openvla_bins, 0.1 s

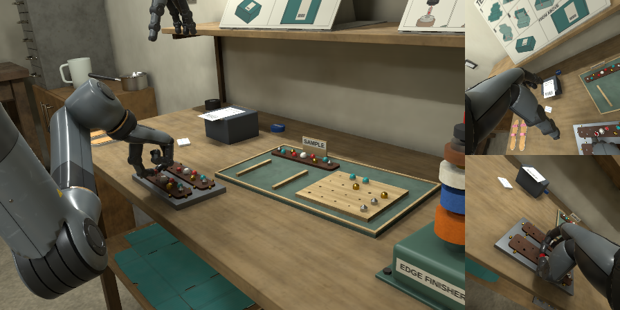R -165 42 948, 12 92 37, 79 -32 52, 1, tips 17 33 107, 25 56 109, 6 45 64, -14 43 57. L -134 -272 954, 8 93 35, -57 33 -75, 96, tips 17 13 122, 29 -106 123, 6 -107 125, -18 -107 121. Camera 392, -8 -93 -35

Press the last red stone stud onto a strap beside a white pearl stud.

128 128 128 128 128 128 0 128 128 128 128 129 129 128 127 129 128 127 128 128 128 128 128 128 128 255 128 128 128 128 128 128 128 128 128 128 128 128
